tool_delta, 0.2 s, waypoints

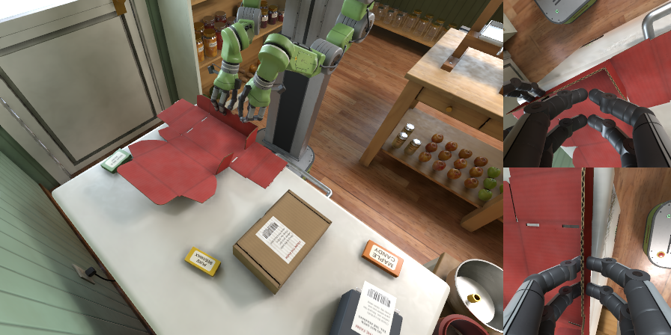R -77 679 760, -18 95 -26, 55 31 77, 0, tips 19 -7 146, 18 5 143, -18 3 143, -18 -8 146. L 14 616 661, -28 96 8, 32 17 -93, 0, tips 18 9 145, 18 -7 145, -18 -7 145, -18 8 145. Base. Camera 1623, 4 81 59, 100 -5 0

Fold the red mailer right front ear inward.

R500500502500500500500t500530479i500460464m500461466r500541469 L505495504498509526537t500520502i500478502m500478502r500520502
